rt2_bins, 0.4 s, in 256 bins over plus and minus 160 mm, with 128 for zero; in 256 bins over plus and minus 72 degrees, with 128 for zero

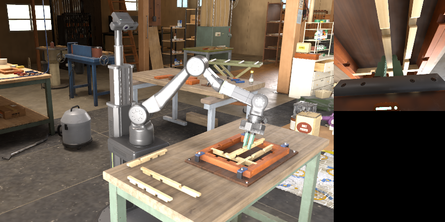R 661 199 66, 4 -37 -93, 99 11 0, 13. Base. Camera 1544 -1032 670, -74 61 -28, 63 77 1

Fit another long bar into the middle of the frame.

0 128 128 120 128 128 128 255 128 128 128
